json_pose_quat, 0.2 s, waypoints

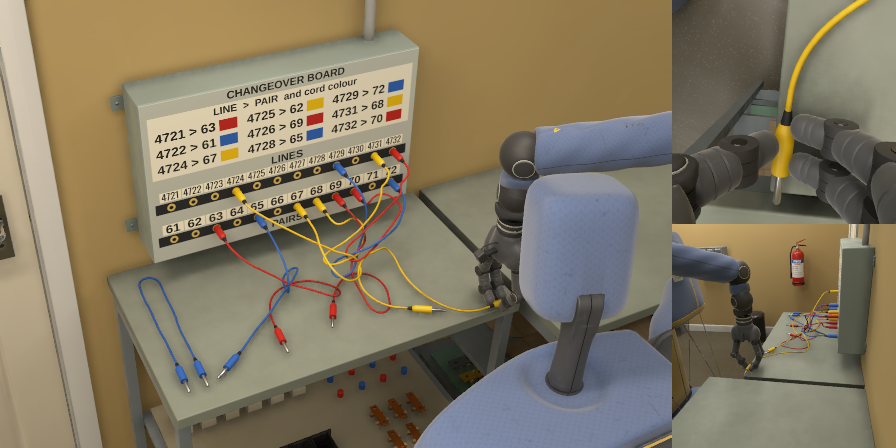R 637 -428 22, -2 -1 -100, 100 2 -2, 7, tips 0 -15 176, 15 14 177, -15 14 178. Base. Camera -484 616 1312, 69 -40 -60, -48 -88 3
{"arm": {"position": [0.637, -0.428, 0.022], "rotation": [0.004, -0.701, -0.713, 0.008], "gripper": 0.007, "thumb": [0.000, -0.015, 0.176], "index": [0.015, 0.014, 0.177], "middle": [-0.015, 0.014, 0.178]}, "base": [0.000, 0.000, 0.000]}

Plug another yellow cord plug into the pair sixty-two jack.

{"arm": {"position": [0.637, -0.428, 0.021], "rotation": [0.005, -0.701, -0.713, 0.009], "gripper": 0.000, "thumb": [0.000, -0.010, 0.174], "index": [0.015, 0.009, 0.176], "middle": [-0.015, 0.010, 0.176]}}
